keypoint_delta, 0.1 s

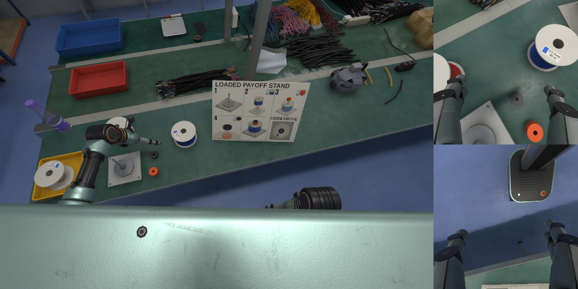R 253 699 79, 0 100 0, -100 0 2, 126, tips 0 -75 146, 12 74 147, -12 74 147. L -331 725 402, 18 88 44, 93 0 -37, 126, tips 0 75 145, 12 -74 147, -12 -74 147. Base. Camera 842, 0 89 45, 100 0 0

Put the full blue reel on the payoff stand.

R500500500 L540500523507500467531500515i500500500m500499500 B500500500
